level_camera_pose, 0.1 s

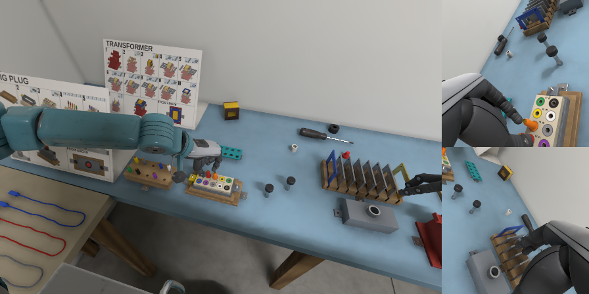R 411 383 162, 1 100 0, -26 0 97, 96, tips 15 -12 123, 21 106 124, 4 106 125. L -34 481 340, 1 100 0, -82 1 -57, 9, tips 15 -30 124, 15 -64 125, 6 -43 74. Base. Head 15 48. Camera 576, 0 74 67, 100 0 0
R603596290501600500474500597096t500500500i500500500m500500500 L491620335501600500418501443009t500500500i500500500m500500500 B500500500 E500500

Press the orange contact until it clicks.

L487619336500600500418500443008
